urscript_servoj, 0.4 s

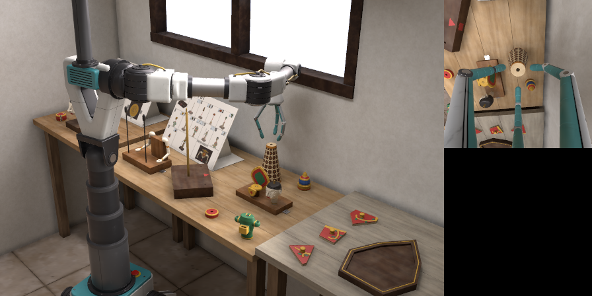R joints 86 62 -89 74 -92 86 -117, 574 -430 211, 0 0 -100, 63 -78 0, 64, tips 0 -39 200, 33 19 200, -33 19 200. Torso joints 398. Base. Camera -1298 -1364 1104, 77 48 -42, 53 -85 0
servoj([1.5088, 1.0887, -1.5606, 1.2903, -1.5975, 1.5061, -2.0501])
rq_move(162)
set_thumb([0.000, -0.039, 0.200])
set_index([0.033, 0.019, 0.200])
set_middle([-0.033, 0.019, 0.200])
set_torso([0.398])
set_base([0.000, 0.000, 0.0000])

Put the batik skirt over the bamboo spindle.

servoj([1.4453, 1.0817, -1.5687, 1.2769, -1.6055, 1.4328, -2.0545])
set_middle([-0.032, 0.019, 0.200])
set_base([0.000, 0.000, 0.0001])
